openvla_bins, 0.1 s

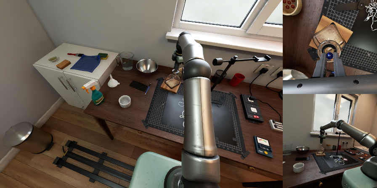R 257 -193 860, 0 61 79, 9 79 -61, 14. Camera 755, 0 -61 -79

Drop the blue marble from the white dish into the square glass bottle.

128 128 129 128 128 128 0
